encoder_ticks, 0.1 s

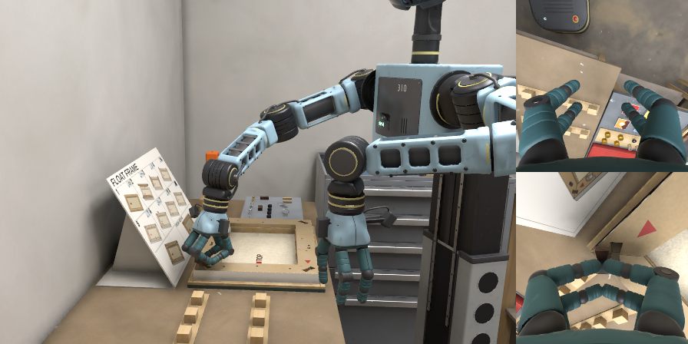R joints 70 10 -94 59 -109 62 25, 576 -23 33, 19 11 -98, -86 -46 -22, 1, tips 19 -9 109, 19 9 108, -19 6 108, -19 -6 108. L joints 64 81 -76 119 -99 82 129, 391 338 136, 0 0 -100, 0 100 0, 59, tips 18 38 131, 19 -38 131, -19 -38 131, -19 38 131. Torso joints 805. Base. Camera 716 1031 503, -24 -95 -22, -97 24 1
2849,2165,981,2719,812,2757,2334,1,19,-9,109,19,9,108,-19,6,108,-19,-6,108,2773,2967,1182,3405,917,2976,3512,59,18,38,131,19,-38,131,-19,-38,131,-19,38,131,805,0,0,2048

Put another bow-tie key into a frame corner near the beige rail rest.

2848,2166,981,2718,813,2756,2332,0,19,-6,107,19,4,105,-19,4,107,-19,-4,107,2773,2966,1182,3405,916,2976,3513,60,18,38,131,19,-38,131,-19,-38,131,-19,38,131,805,0,0,2048
